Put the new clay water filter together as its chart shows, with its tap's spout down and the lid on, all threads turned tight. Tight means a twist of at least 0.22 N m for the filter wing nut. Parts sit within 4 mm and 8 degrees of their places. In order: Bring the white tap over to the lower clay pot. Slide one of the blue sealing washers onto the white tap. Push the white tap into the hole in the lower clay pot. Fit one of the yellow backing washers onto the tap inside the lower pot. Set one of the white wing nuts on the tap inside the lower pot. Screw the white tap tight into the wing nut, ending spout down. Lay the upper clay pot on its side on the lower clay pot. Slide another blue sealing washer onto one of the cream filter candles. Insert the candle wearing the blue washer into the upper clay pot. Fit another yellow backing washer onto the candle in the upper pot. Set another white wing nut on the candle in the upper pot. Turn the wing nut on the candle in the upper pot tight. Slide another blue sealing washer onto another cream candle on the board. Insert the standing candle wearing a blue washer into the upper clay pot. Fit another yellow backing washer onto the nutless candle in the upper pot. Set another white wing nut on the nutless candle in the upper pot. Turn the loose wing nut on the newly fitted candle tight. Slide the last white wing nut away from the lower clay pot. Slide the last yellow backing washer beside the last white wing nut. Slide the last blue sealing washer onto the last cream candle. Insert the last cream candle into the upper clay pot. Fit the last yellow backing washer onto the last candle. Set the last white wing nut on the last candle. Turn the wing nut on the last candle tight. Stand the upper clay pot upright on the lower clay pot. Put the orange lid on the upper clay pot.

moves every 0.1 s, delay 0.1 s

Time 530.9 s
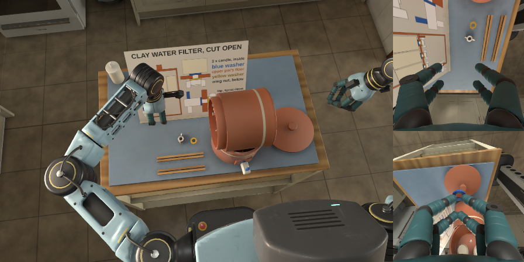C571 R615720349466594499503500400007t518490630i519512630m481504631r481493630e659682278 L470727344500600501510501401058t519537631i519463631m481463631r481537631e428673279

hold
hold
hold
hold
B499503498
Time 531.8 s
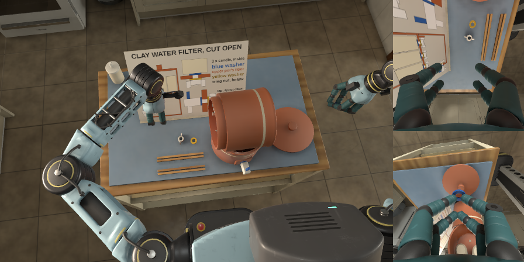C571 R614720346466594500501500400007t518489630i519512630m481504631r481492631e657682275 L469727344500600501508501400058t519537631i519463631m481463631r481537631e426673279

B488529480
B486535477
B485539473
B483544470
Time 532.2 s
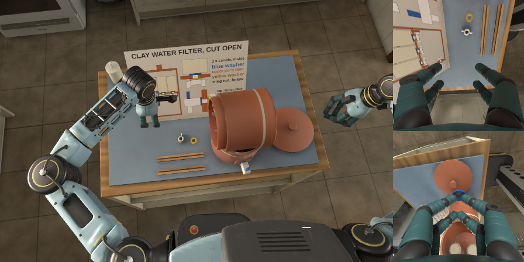C571 R609720335466594502495500400007t518489630i519512630m481504631r481492631e648682263 L464727341500600501502501400058t519537631i519463631m481463631r481537631e418673279

B482548467
B480553464
R498499499 B479556462
B478559459
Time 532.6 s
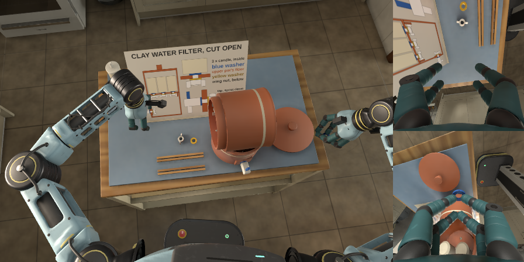C571 R599720318467594505485500401007t518489630i519512630m481504631r481492631e632682244 L456727339500600501492501400058t519537631i519463631m481463631r481537631e405673282

B477562457
B476566455
B475568454
B475570453
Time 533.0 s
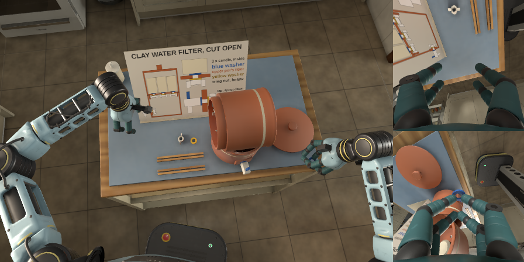C571 R585720299468594509473500404007t518489630i519512630m481504631r481492631e609682221 L445727337500600501480501402058t519537631i519463631m481463631r481537631e388673287

B474571452
B474572451
B473573450
B474573450
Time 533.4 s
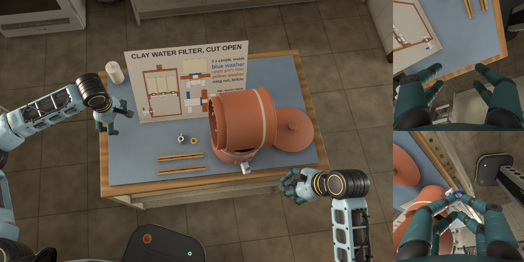C571 R566720279469594514460500409007t518489630i519512630m481504631r481492631e579682199 L433727336501600501466501406058t519537631i519463631m481463631r481537631e370673294

B474573450
B474572451
B474571452
B475569453
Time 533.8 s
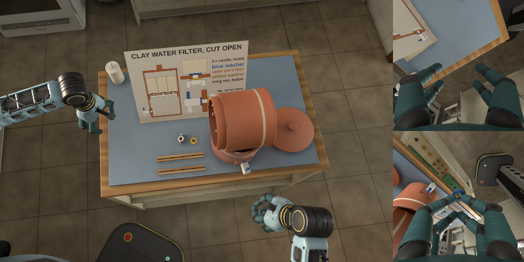C571 R544720262472594518447500415007t518489630i519512630m481504631r481492631e546682181 L421727338501600500453501412058t519537631i519463631m481463631r481537631e352673305

B475567454
B476564456
B477562458
B478559460
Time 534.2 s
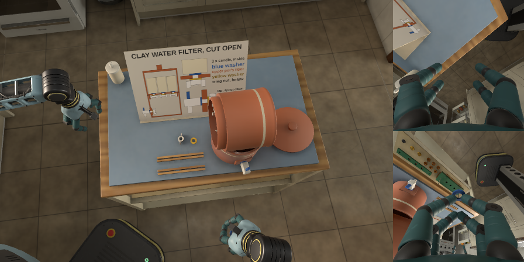C571 R522720249474594522436500423007t518489630i519512630m481504631r481492631e513682168 L410727340501600500442501419058t519537631i519463631m481463631r481537631e337673317

B479555462
B481551465
B482547468
B484542471
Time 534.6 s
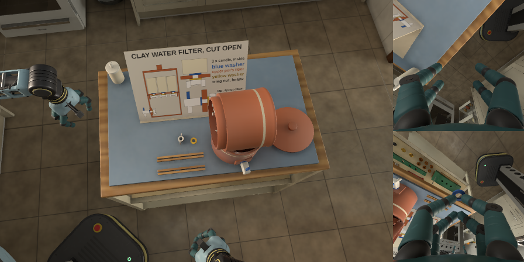C571 R503719241477594524428500430007t518489630i519512630m481504631r481492631e484682161 L401727344501600500434501425058t519537631i519463631m481463631r481537631e327673329

B485537474
B487533477
B489528481
B491523485
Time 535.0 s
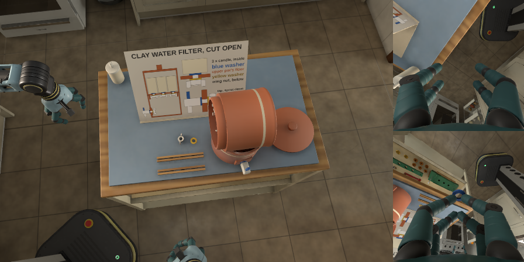C571 R490720236479594526423500436007t518489630i519512630m481504631r481492631e464682158 L396727346501600500428501430058t519537631i519463631m481463631r481537631e320673337

B493517489
B496511492
B498506496
B500504498
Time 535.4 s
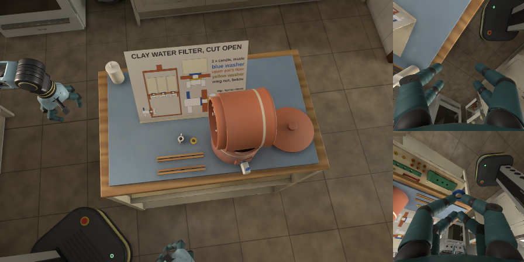C571 R484719235480594526422500438007t518489630i519512630m481504631r481492631e454682157 L393727348501600500426501433058t519537631i519463631m481463631r481537631e317673342

B504508499
B509517499
B514527498
B518535498
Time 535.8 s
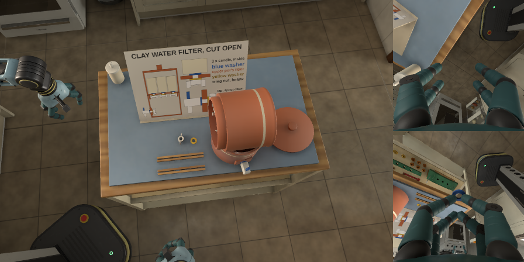C571 R483720238479594527421500438007t518489630i519512630m481504631r481492631e453682160 L393727351501600501426501433058t519537631i519463631m481463631r481537631e316673346

B522542497
B525549496
B527555496
B529559496
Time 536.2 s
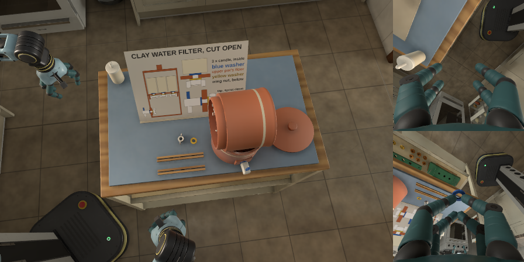C571 R478720257480594527421500439007t518489630i519512630m481504631r481492631e447682178 L388727372501600500425501433058t519537631i519463631m481463631r481537631e312673364

B532562495
B533563495
B533564495
B532564496
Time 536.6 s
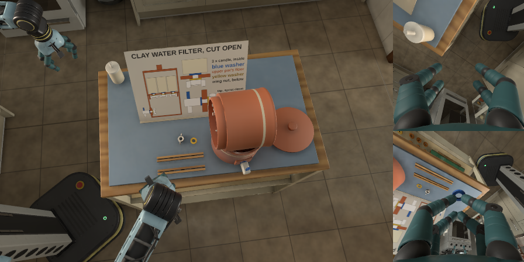C571 R470720284480594527420500440007t518489630i519512630m481504631r481492631e439682204 L383727399501600500424501434058t519537631i519463631m481463631r481537631e306673392

B532562495
B530558496
B527554496
B524549497
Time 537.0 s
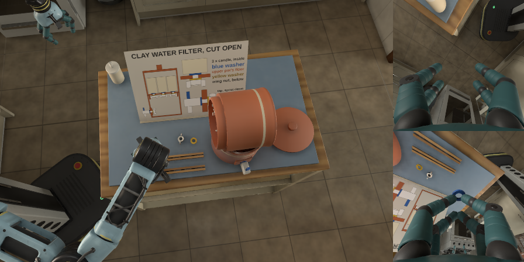C571 R463719310480594527419500441007t518489630i519512630m481504631r481492631e431682230 L377727426501600500424501435058t519537631i519463631m481463631r481537631e301673420

B521542497
B518534497
B513525498
B509517499
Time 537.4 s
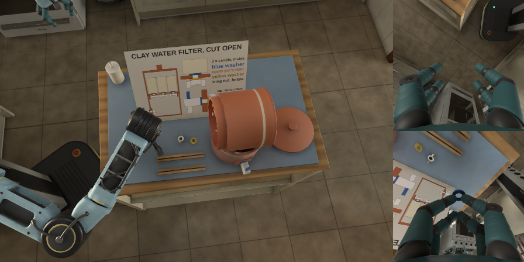C571 R459719327481594527419500442007t518489630i519512630m481504631r481492631e426682248 L374727444501600500423501436058t519537631i519463631m481463631r481537631e297673440

B504508499
hold
hold
hold
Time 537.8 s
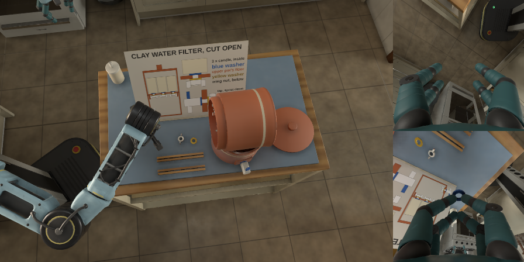C571 R459720329481594527419500442007t518489630i519512630m481504631r481492631e424682253 L374727447501600500423501436058t519537631i519463631m481463631r481537631e296673445

hold
hold
hold
hold
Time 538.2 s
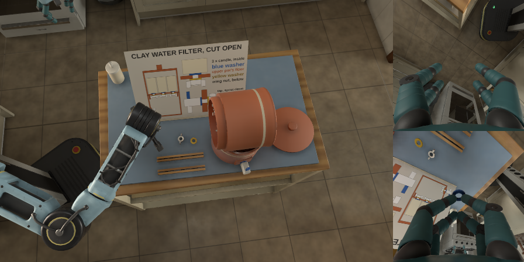C571 R459720329481594527419500442007t518489630i519512630m481504631r481492631e424682253 L374727447501600500423501436058t519537631i519463631m481463631r481537631e296673445

L498499499
Le502497500
hold
hold
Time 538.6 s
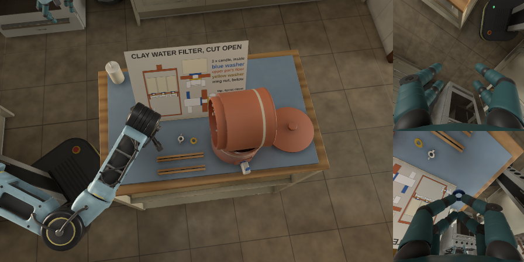C571 R459720329481594527419500442007t518489630i519512630m481504631r481492631e424682253 L374727446501600500423501436058t519537631i519463631m481463631r481537631e296673445

hold
hold
R493499505499503500500
R485499511499506500500
R472499523497512500500
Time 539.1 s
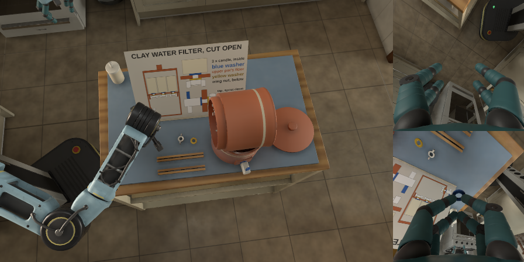C571 R458720329481594527418500442007t518489630i519512630m481504631r481492631e424682253 L374727447501600500423501436058t519537631i519463631m481463631r481537631e296673445

R460499534496517500500
R450499543496522500500t500504499i500493498m500491496r500509496
R444499548496525499500t500505498i500491496m500489494r500511494
R442499550496527499500t500507497i500489495m500487493r500513493
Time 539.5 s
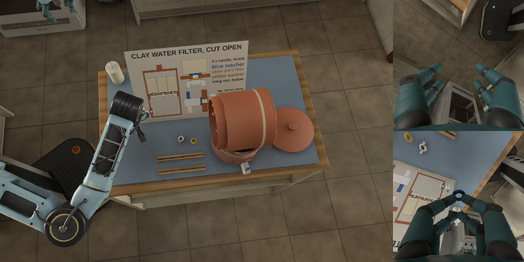C571 R448720338485595526410498457007t518489630i519512630m481504631r481492631e425684256 L374727447501600500423501436058t519537631i519463631m481463631r481537631e296673445

R443499552497527499500t500508497i500488494m500485492r500515493
R451502555497527500500t500509496i500486493m500483491r500516492
R460506559498527500500t500510495i500484492m500482489r500518490
R473510565499527500500
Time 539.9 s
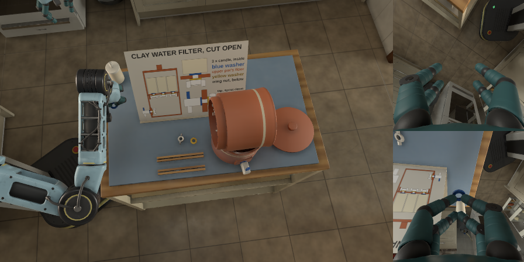C571 R431720355494597525401498485007t518489630i519512630m481504631r481493630e428691269 L373727447501600500423501436058t519537631i519463631m481463631r481537631e296673445

R482513569499528499500m500482490r500518491
R489515572500528499500
R493517573500528498500
R494518571501526498500
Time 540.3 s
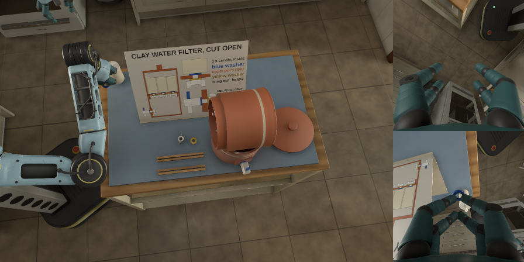C571 R424724377502597523401498515007t518489630i519512630m481504630r481493630e428696292 L374727447501600500423501436058t519537631i519463631m481463631r481537631e296673445

R495519566501525498500
R496521553501520498500
R498522539502515498500
R499519522502509498500
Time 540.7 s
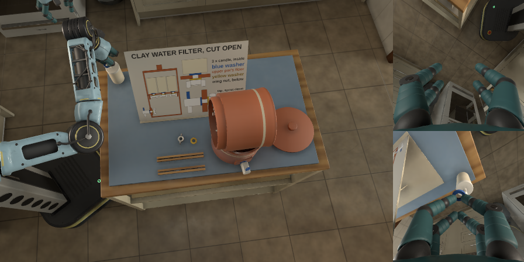C571 R423730399509597521409500542007t518489630i519512630m481504630r481493630e421696313 L373727447501600500423501436058t519537631i519463631m481463631r481537631e296673445

R500515509
R501509501
Rt500508497i500487494m500485492r500515492
R501502498t500505499i500492497m500490496r500510496
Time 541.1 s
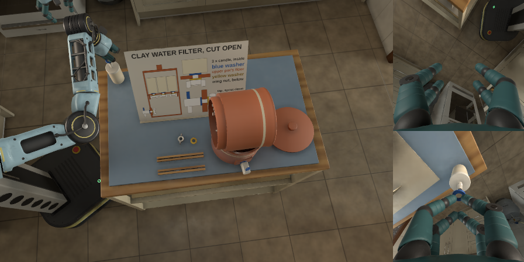C571 R422735405512597521413501548007t518489630i519512630m481504630r481493630e418697318 L373727447501600500423501436058t519537631i519463631m481463631r481537631e296673445

Rt500503499i500494498m500492496r500508497
hold
hold
hold
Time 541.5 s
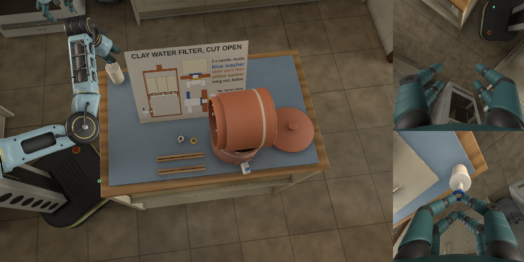C571 R423736405512597521413501549007t518489630i519512630m481504631r481492631e418697318 L373727447501600500423501436058t519537631i519463631m481463631r481537631e296673445

hold
R500499498
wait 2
R499500498
hold
R498501499
R497502499
R497505499
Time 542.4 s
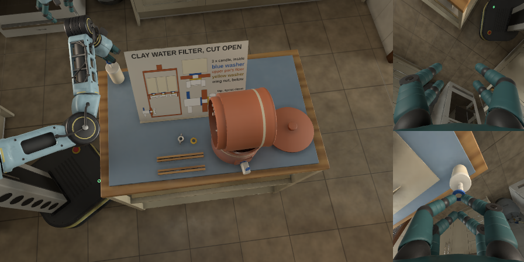C571 R422736404512597521413500549007t518489630i519512630m481504631r481492631e418697317 L373727447501600500423501436058t519537631i519463631m481463631r481537631e296673445

R498508499
R499511499
R499512498
R499511498
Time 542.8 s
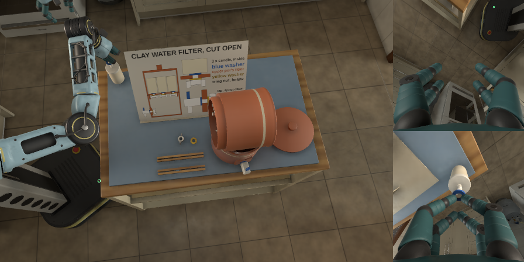C571 R422738405512597521413501549007t518489630i519512630m481504631r481492631e418698317 L373727447501600500423501436058t519537631i519463631m481463631r481537631e296673445

R499509498
hold
hold
hold
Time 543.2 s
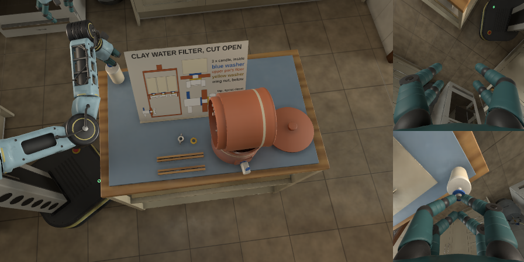C571 R422742405512597521413500549007t518489630i519512630m481504631r481492631e417700317 L373727447501600500423501436058t519537631i519463631m481463631r481537631e296673445

hold
Rt500502499i500496498m500494497r500507497
Rt500493501i500505500m500507500r500495500
Rt500480501i500519501m500524501r500479501
Rt500475501i500525501m500531500r500471500
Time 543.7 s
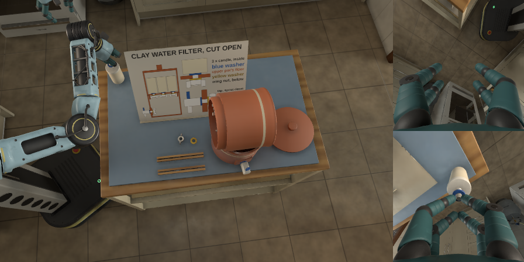C571 R422742405512597521413500549012t518485631i519514630m481508631r481490631e417700317 L373727447501600500423501436058t519537631i519463631m481463631r481537631e296673445

hold
Ri500511500
hold
Rr500498500
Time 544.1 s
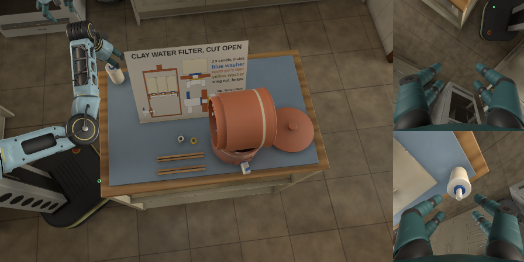C571 R422742405512597521413500549056t518464631i519536631m481535631r481464631e417700317 L373727447501600500423501436058t519537631i519463631m481463631r481537631e296673445

hold
Rm500501500
R500498499 L502500496
R500494499 L507502492
R500487497500500501500 L515506483
R499480492501501503500 L527511471
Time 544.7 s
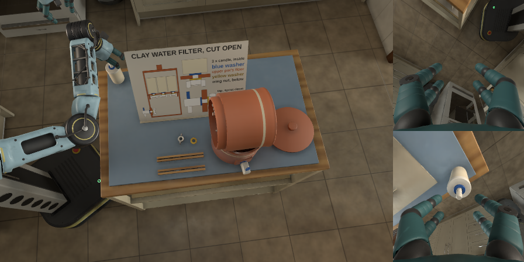C571 R422741405512597521413500549057t518463631i519537631m481537631r481463631e417699317 L374728446501600500423501436058t519537631i519463631m481463631r481537631e297673445

R498476481502503506500 L538515460
R496479465504506512500 L547518452
R494484449506510517500 L551519448
R493490436508513522500 L553520446500500500500e557510476
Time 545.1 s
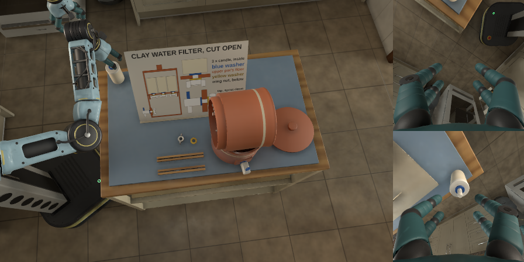C571 R421734399506597524415492552058t518463631i519537631m481537631r481463631e420699313 L386733434500600500423500436058t519537631i519463631m481463631r481537631e308676443

R496494428509515524500 L553521446e559509470
R503497425510517525500 L553521446e557508465
R513499425510519525500 L552520447
R523500426510520524500 L549519449
